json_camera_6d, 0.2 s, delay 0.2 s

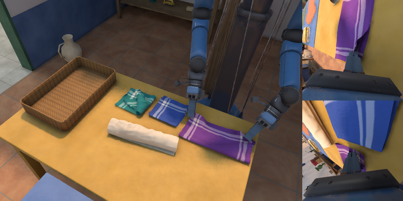R 180 62 1020, -13 99 4, 34 0 94, 2. L 405 151 943, -62 76 22, 34 0 94, 2. Base. Camera 810, 2 -69 -72
{"right": {"position": [0.180, 0.062, 1.020], "rotation": [-0.933, -0.135, 0.335, 0.338, 0.003, 0.941], "gripper": 0.002}, "left": {"position": [0.405, 0.151, 0.943], "rotation": [-0.710, -0.655, 0.259, 0.339, 0.004, 0.941], "gripper": 0.002}, "base": [0.000, 0.000, 0.000]}

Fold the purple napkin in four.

{"right": {"position": [0.183, 0.062, 1.028], "rotation": [-0.937, -0.134, 0.324, 0.326, 0.005, 0.945], "gripper": 0.000}, "left": {"position": [0.408, 0.150, 0.951], "rotation": [-0.711, -0.655, 0.257, 0.338, 0.003, 0.941], "gripper": 0.001}, "base": [0.000, 0.000, 0.000]}
